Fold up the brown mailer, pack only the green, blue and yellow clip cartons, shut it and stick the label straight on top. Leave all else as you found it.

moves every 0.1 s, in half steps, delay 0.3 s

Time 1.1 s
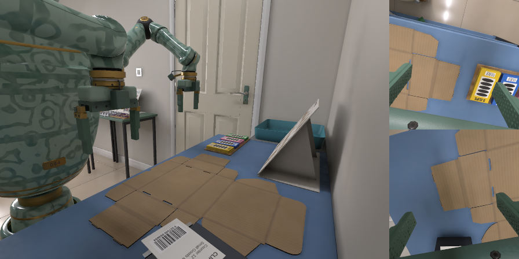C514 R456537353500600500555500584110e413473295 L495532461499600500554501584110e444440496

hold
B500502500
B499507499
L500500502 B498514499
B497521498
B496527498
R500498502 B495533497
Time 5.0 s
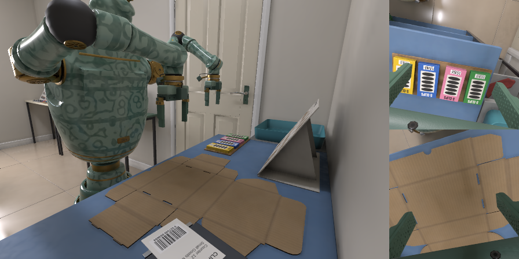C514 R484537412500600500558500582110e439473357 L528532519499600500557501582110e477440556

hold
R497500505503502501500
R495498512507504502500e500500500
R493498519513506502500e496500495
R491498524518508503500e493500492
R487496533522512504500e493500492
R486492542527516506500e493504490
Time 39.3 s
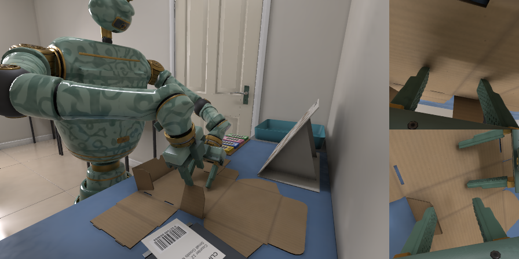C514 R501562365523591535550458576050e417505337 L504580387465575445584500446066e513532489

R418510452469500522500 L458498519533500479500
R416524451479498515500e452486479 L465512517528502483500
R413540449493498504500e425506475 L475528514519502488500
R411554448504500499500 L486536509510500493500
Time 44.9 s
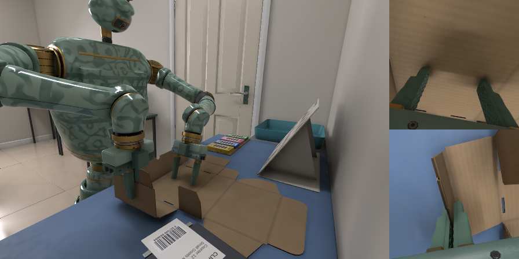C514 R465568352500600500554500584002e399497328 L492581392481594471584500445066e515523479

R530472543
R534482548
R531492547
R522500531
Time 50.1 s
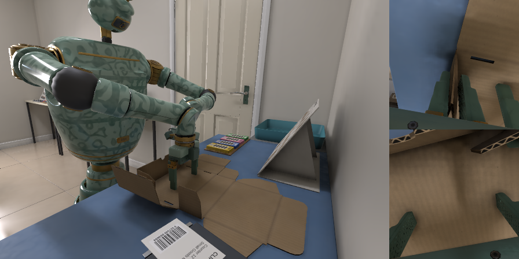C514 R494582394500600500554500584109e438506355 L487577421482594471584500445013e520521505

L503472501514500491537
L503444503526500483500
L501428504533500479500
L504432505533498479500
L513446502528490483500
L522464497520480490500
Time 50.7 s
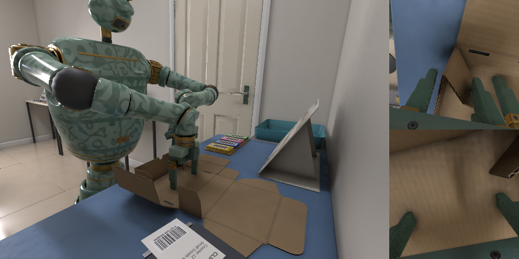C514 R494582394500600500554500584109e438505355 L487570421489598482584499445050e522515500

L534482494511472496500
L541494489504464499500
L545502490500460500500
L543502491500460500500
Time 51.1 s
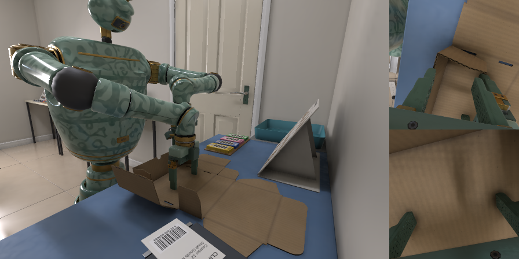C514 R494582394500600500554500584109e438505356 L490560422500600499589499454050e524500487

L543502489500462500500
L545502488500462500500
L545502488500460500500
L545500488500460500500
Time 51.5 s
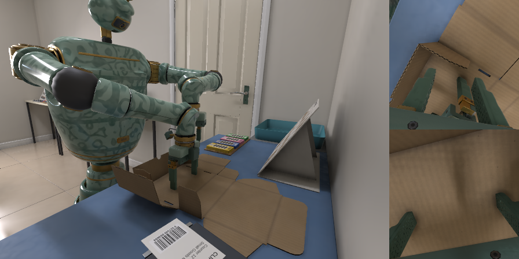C514 R494582394500600500554500584109e438505355 L499560420501600500598500480050e525498487

L545500488500460500500
L543502489500462500500
L543504489500462500500
L543502489500460500500
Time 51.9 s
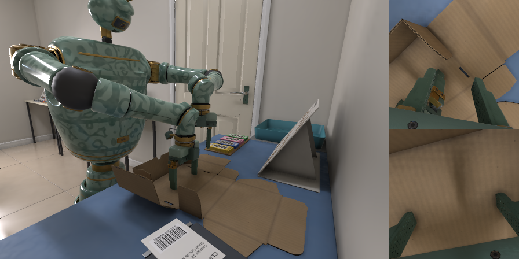C514 R494582394500600500554500584109e438505355 L508560417500600501600500509050e525496487

L541504491497460499500
L541506491497460499500
L546518494498462501500
L553528494497462503500
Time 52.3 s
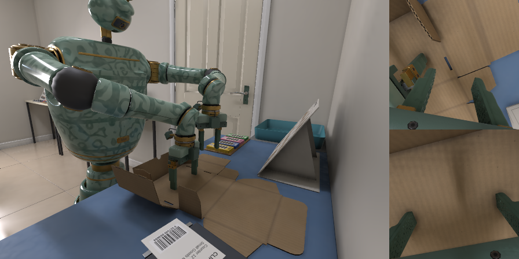C514 R494582394500600500554500584109e438505355 L516560415500600501593500537050e525495486

L554540498495462506500
L552544500494462506500
L551546501493462504500
L549548502495462504500
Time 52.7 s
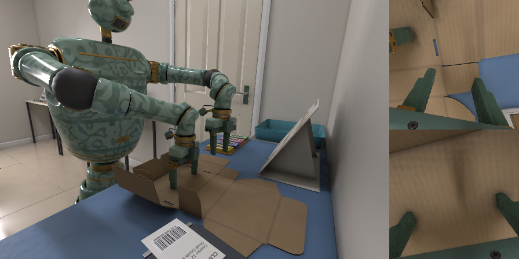C514 R494582394500600500554500584109e438505355 L526565414499600499579502562050e524497486

L538554501497472503500
L525558501496482501500
L513546500
L504526499
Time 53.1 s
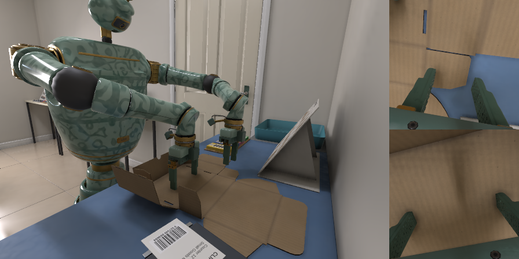C514 R494582394500600500554500584109e438505355 L536574414496600494559507581050e524502487

L501512497
L500506500
hold
hold
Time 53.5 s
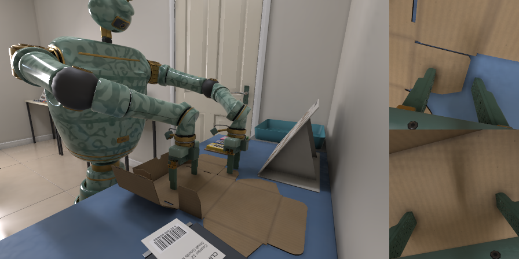C514 R494582394500600500554500584109e438505355 L538582414496600493555508583050e522508486

L489504491
L480504483
L480504481
L488502487
L491494492
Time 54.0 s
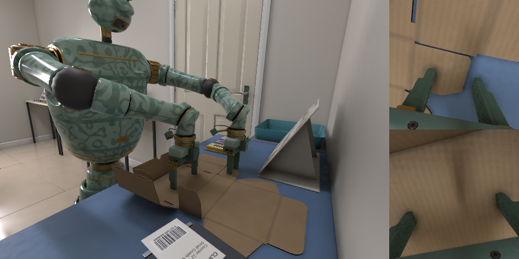C514 R494582394500600500554500584109e438505355 L538582414497600493555508583051e522508485

L491486490
L490474488
L487468485
L485464479
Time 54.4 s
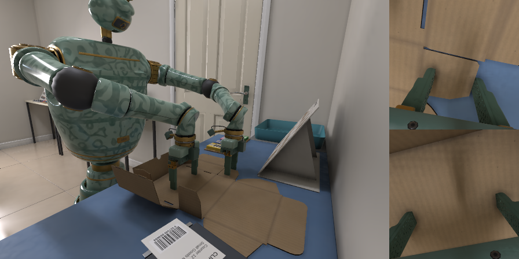C514 R494582394500600500554500584109e438505355 L536582412497600494555507583051e522507484

L482466476
L478470471
L475474468
L474478462
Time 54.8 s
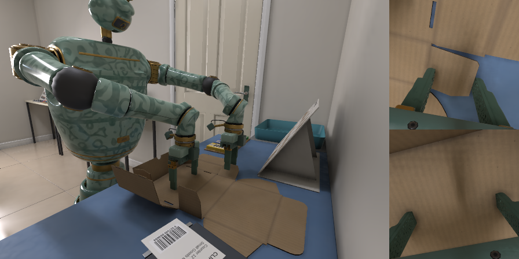C514 R494582394500600500554500584109e438505355 L535575411498600494555506583052e523504484

L471484461495500506500
L470490457485500513500
L471496459476500518500
L471502459471500522500
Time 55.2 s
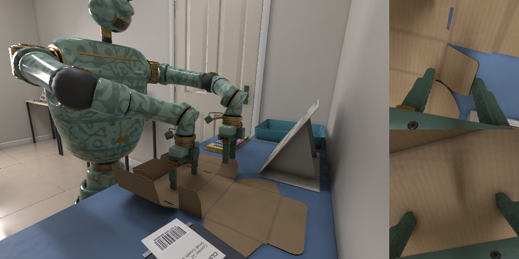C514 R494582394500600499554500584109e438506355 L532568407498600495555506584052e522500480

L471510459469500522500
R497524499 L471516461469500522500
L474522464471500522500
L477528467471500522500
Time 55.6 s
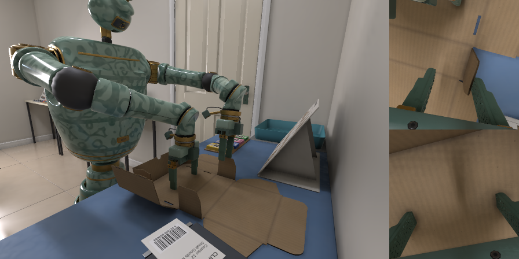C514 R494582394500600499554500584109e438506355 L527563399490598482554520582050e522501479

L481518466472500517500
L483524472480500510500
L487532477
L493538485
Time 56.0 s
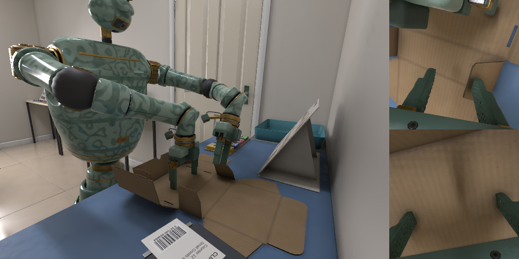C514 R494582394500600500554500584109e438506355 L521566391476590463549544575050e521509482

L498538494
L503536501
L503532501e496508495
L503520501e499502496
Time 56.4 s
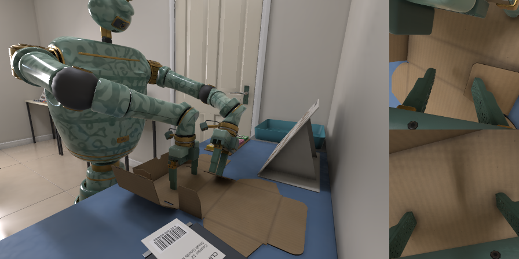C514 R494582394500600500554500584109e438505355 L518572386472585456547553571050e519515481

Le499506498
L502516499
hold
hold
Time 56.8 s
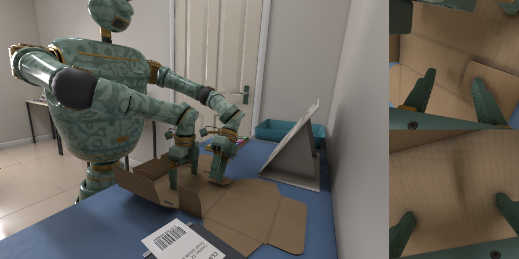C514 R494582394500600499554500584109e438506356 L518576386472585455547553571049e518517480

L502470499
L502428499501502502540
L503412501499510498540
L504436507501518496540
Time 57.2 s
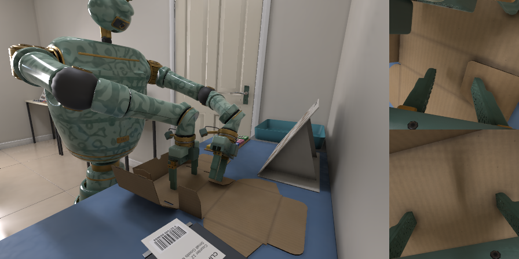C514 R494582394500600499554500584109e438506355 L518576386472585455547553571049e518517480

L509466510502528493520
L512488511503534491500
L510498514505538488500
L510500514503538489500
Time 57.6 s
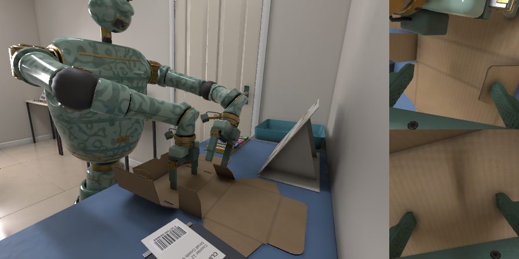C514 R494582394500600500554500584109e438506355 L519562387471586458552551568108e521510482

L510500514503538489500
L510502514503536489500
L510502514505536488500
L510502514505538488500
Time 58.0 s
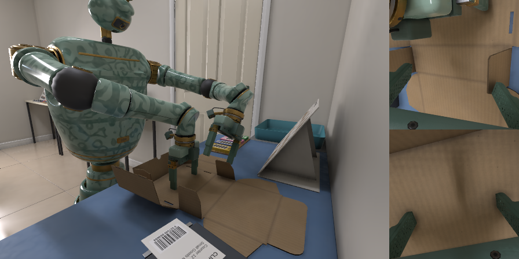C514 R494582394500600500554500584109e438506355 L520560390468589468572545552110e520508478

L510500514503538489500
L510500514503536489500
L510500514502536487500
L512502513504538486500
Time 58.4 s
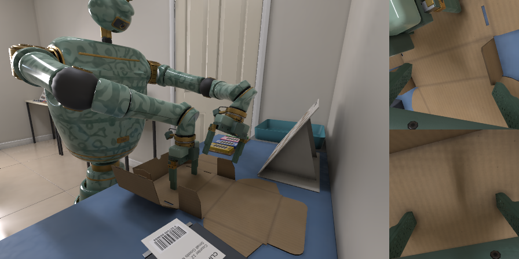C514 R494582394500600500554500584109e438506355 L522560393468592479587537531110e519506474

L512502513505538488500
L510500514503536489500
L510500514503536489500
L511500515505538488500
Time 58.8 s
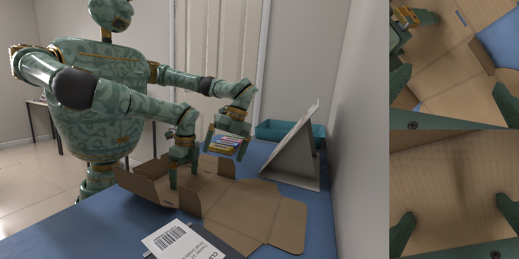C514 R494582394500600500554500584109e438506355 L524560396472595488596529507110e519505472

L510502514505538488500e499490496
L510502514503536489500
L513500515503536489500
L510502514503536489500
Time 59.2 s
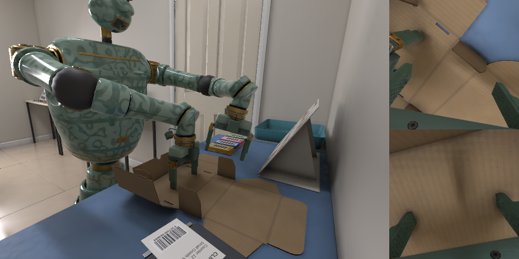C514 R494582394500600500554500584109e438506355 L526560399478598497596521481110e518504470

L510514512503532489500
L507530510503526491500
L504554507503516495500
L501570502
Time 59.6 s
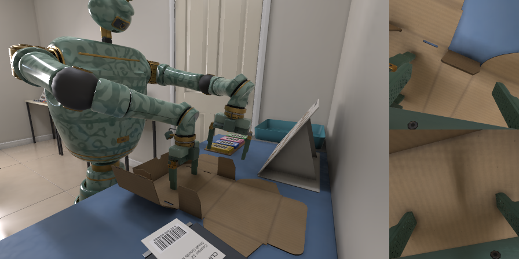C514 R494582394500600500554500584109e438506355 L528560402487599503589513456110e518503471

L501554502
hold
hold
hold
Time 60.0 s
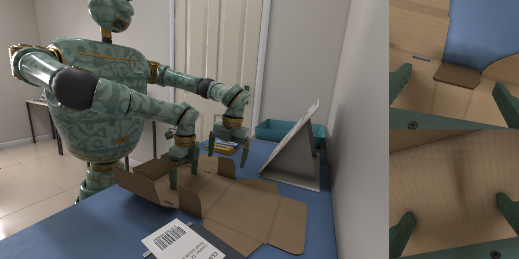C514 R494582394500600500554500584109e438506355 L529569404492599506583510445110e517509470

hold
hold
L503502497
hold
hold
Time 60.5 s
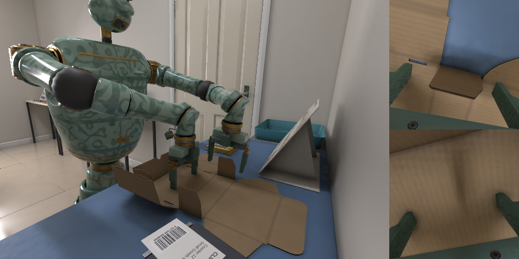C514 R494582394500600500554500584109e438506355 L529572404492599506583510446110e517510471

L502502499
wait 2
L486502510
L472500519
L472494519
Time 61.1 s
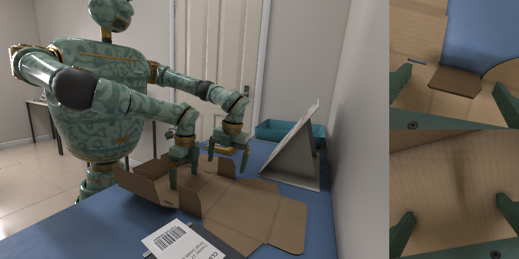C514 R494582394500600500554500584109e438506355 L529572404492599506583510446110e517510470

L481486512
L481478512
L474474517
L465476521
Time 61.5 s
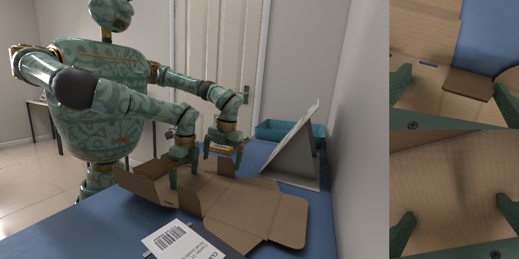C514 R494582394500600500554500584109e438506355 L525571407493600506583509446110e518510475

L460482525
L454488529
L451496532
L448506535
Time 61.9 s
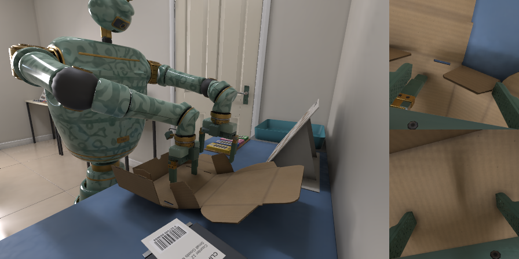C514 R494582394500600500554500584109e438506355 L520565410494600505584508446110e521507479

L448514535
L451524532
L458532528504500507500
L478532517501500502500
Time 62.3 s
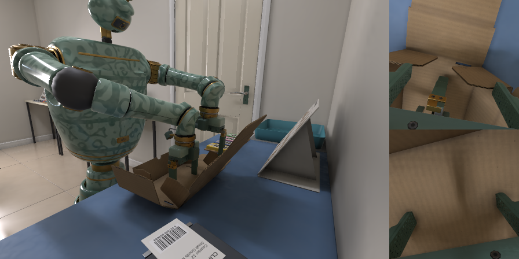C514 R494582394500600500554500584109e438506355 L510562416495600504584507446110e523505485

L499530504499502498486
L511526496499500498500
L513526494500500500485
L515528493500500500500
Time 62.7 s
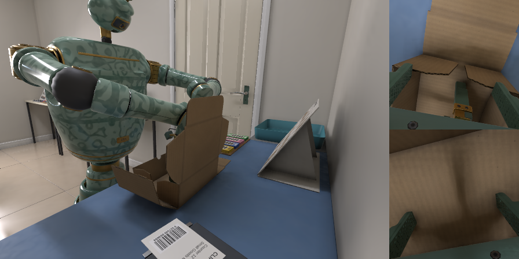C514 R494582394500600499554500584109e438506356 L504564420497600502584503445110e523506489

L515524493502500499488
L515524493502500499500
hold
hold
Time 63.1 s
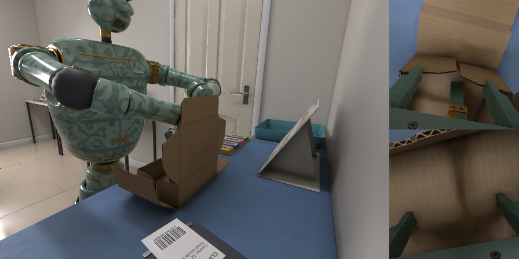C514 R494582394500600499554500584109e438506356 L505565419499600500584501445073e523507489

hold
R497496499
R494464495501500504461
R490428480
